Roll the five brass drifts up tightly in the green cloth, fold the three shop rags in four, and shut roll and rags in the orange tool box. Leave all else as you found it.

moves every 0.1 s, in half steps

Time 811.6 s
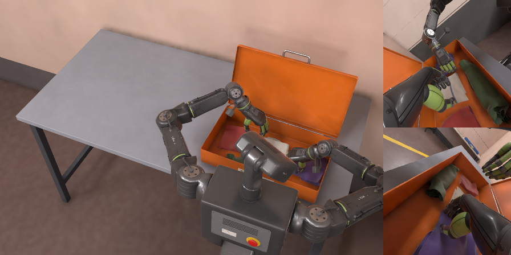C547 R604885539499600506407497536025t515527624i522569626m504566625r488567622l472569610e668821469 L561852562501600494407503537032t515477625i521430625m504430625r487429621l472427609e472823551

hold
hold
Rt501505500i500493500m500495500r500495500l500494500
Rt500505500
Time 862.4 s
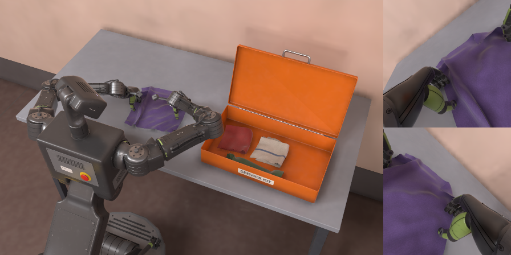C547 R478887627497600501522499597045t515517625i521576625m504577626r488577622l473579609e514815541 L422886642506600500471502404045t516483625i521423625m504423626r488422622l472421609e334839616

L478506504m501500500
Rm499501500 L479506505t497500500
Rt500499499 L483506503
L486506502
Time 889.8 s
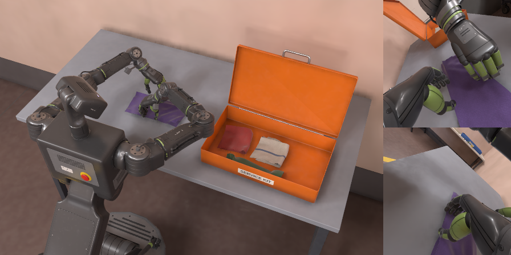C547 R443884619499600498407500537045t514517625i521577625m504577625r488577621l473579609e506826551 L446875652499600492407502536045t515483624i521423625m504423625r487422622l472420609e374829614

R501498508 L515506493500486500500
R502498511 L519510494501482498500
R502498511 L520512492501482498500
R501498508 L516512492500482500500
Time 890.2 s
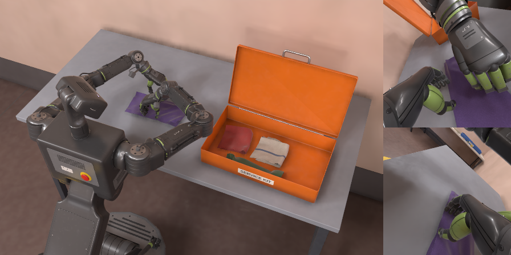C547 R444884622499600498407500537045t514517625i521577625m504577625r488577621l473579609e505826553 L450878651500600493403502524045t515483624i521423625m504423625r487422622l472420609e372832614

R501498506 L513512492500486500500
R500500503 L510514492500490500500
R499504502 L506518495
R500508500 L506520495
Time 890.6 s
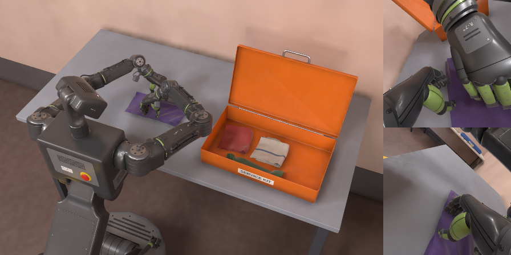C547 R444884623499600498407500537045t514517625i521577625m504577625r488577621l473579609e504827553 L453881650500600492401502517045t515483624i521423625m504423625r487422622l472420609e372834614

R500510500 L503520495
R500508500 L503518495
R498506499 L500512497
R497504498 L498508499
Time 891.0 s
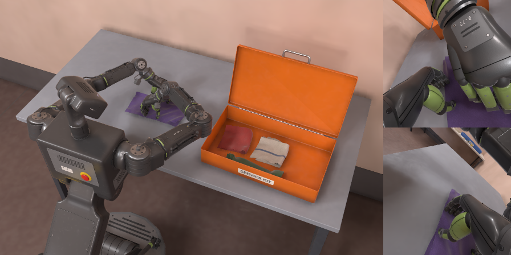C547 R444886623499600499407500537045t515517625i521577625m504576625r488577621l473579609e504828553 L454886650500600492401502517045t515483624i521423625m504423625r487422622l472420609e373836613

hold
hold
Rt501501500
hold
Rt501505500i500496501m500496501r500495500l500496500 L497504498t500495500i500505500m500505500r500505500l500505500
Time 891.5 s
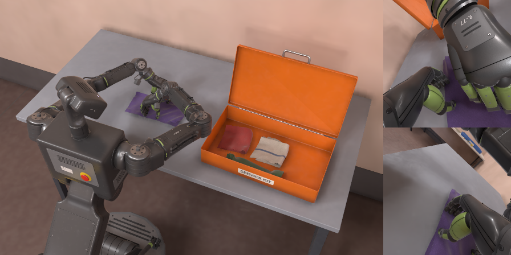C547 R444886623499600499407500537045t515516624i521577625m504576625r488577621l473579609e504828554 L454886650500600493401502517045t515483624i521423625m504423625r487422622l472420609e374836612

hold
Rt500505500i500495500m500495500r500495500l500496500 Li500505500r500505500
Rt500505500i500494500m500494500r500495500l500496500 Lt500496500i500505500m500505500r500505500l500505500
Rt500505500i500494500m500494500r500495500l500496500 Lt500496500i500505500r500505500l500505500
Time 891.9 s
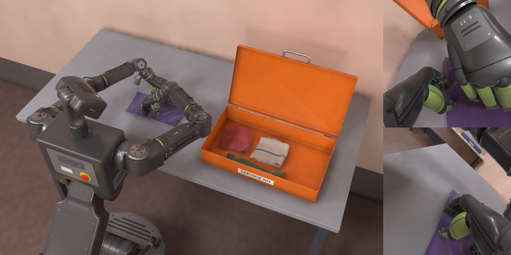C547 R444886623499600499407500537036t515521625i521572626m504571625r488571621l472574609e504828554 L454886650500600493401502517036t515480624i521429626m504428625r487429622l472426609e374836612

Rt500505500i500494500m500495500r500495500l500496500 Li500506500m500504500r500505500l500505500
Rt500505500i500494500m500494500r500495500l500495500 Lt500496500i500506500m500504500r500505500l500505500
Rt500505500i500494500m500494500r500495500l500495500 Lt500496500i500506500m500504500r500505500l500505500
Rt500506500i500494500m500494500r500495500l500495500 Lt500496500i500506500m500504500r500505500l500506500
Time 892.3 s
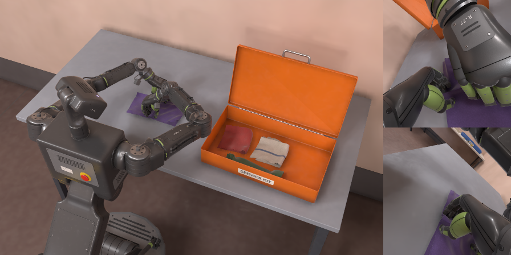C547 R444886623499600499407500537024t515525625i521564626m504564626r488565621l472568609e504828554 L454886650500600493401502517027t515477624i521437626m504434625r487435622l472433609e374836612

Rt500506500i500493500m500494500r500495500l500494500 Lt500501500i500506500m500504500r500505500l501506500
Rt500506500i500493500m500494500r500495500l500494500 Li500506499m500504500r500505500l501506500
R500504497t500506500i500493500m500494500r500495500l500494500 Li500506499m500504500r500505500l500506500
Rt500507499i500493499m500494499r500495500l500494500 Li500506499m500504500r500505500l500505500
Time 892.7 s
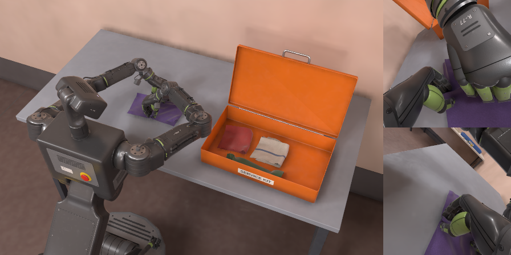C547 R444886623499600499407500537011t515531625i521557626m504557626r488559622l472561610e504828554 L454886650500600493401502517020t515477624i521444625m504439625r487441622l473440609e374836612

Rt500507499i500492499m500494499r500495500l500494500 Li500504500m500504500r500505500l500506500
Rt500508499i500492498m500494499r500495500l500494500 Li500504500m500504500r500505500l500506500
Rt500502499i500492498m500495500r500495500l501494500 Li500504500m500504500r500505500l500506500
Ri500496499m500494500r500495500l501494500 Li500504500m500504500r500505500l500505500
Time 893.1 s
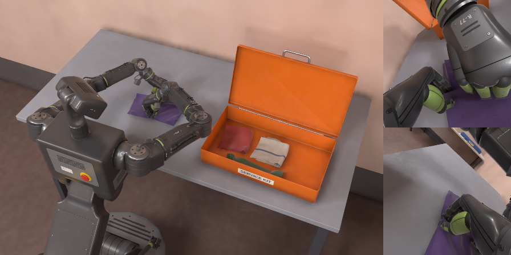C547 R444886623499600499407500537005t515533625i522553626m504552626r488553622l472555610e504828554 L454886650500600493401502517016t515477624i521448625m504443625r487447622l472447610e374836612

Rt501509498i499495499m500498499r500494500l500495500 Li500504499m500504500r500506500
Rt502519495i498491497m501497498 Lm500504500
Rt503527490i498487494m501496496 Lm500504500
Rt503528490i498485494m501494497 Lm500504500
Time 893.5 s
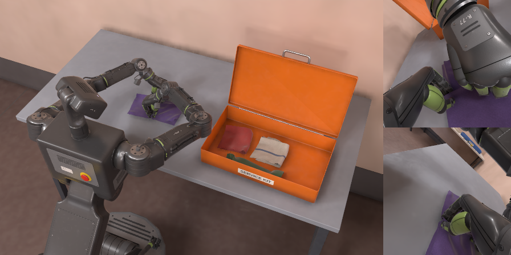C547 R444886623499600499407500537001t513535624i521551626m504551626r487547622l472549610e504828554 L454886650501600493401502517011t515477624i521453624m504449625r487453622l472451610e374836612

Rm500493496 Lm500504500
Lt500495500i500497501m500499500
Lt500486498i499502499m500501499
Lt501478495i499507497m500503498
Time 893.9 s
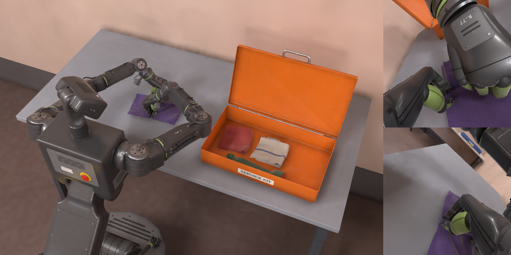C547 R444886623499600499407500537000t511536624i517551625m503552626r487547622l472549610e504828554 L454886650500600493401502517007t515473624i521452625m504450624r487453622l472451610e374836612

Lt502475493i499511496m501506498
Lt502479493i499511496
Lt502479493m501506498
Lt502478492i497512494m500507497
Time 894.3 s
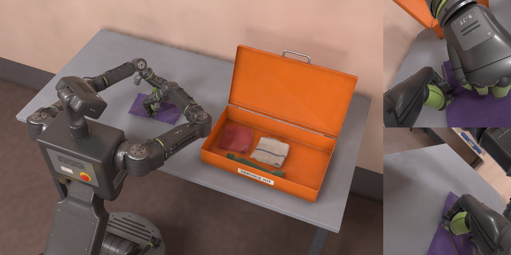C547 R444886623499600499407500537000t511536624i517551625m503552626r487547622l472549610e504828554 L454886650501600493401502517000t515468624i522454624m505453625r487453622l472451610e374836612

Lt502477492
Li497511495
hold
hold
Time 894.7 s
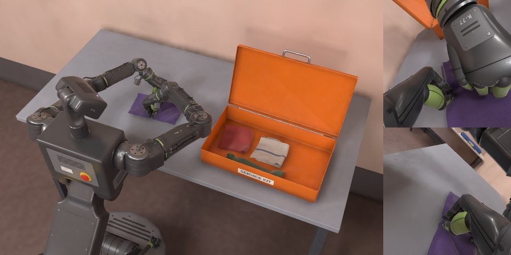C547 R444886623499600499407500537000t511536624i517551625m503552626r487547622l472549610e504828554 L454886650501600493401502517000t515468624i521453624m504454624r487453622l472451610e374836612

Lt502477492m501506498
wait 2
L497504498i499512494
hold
L497504498
hold
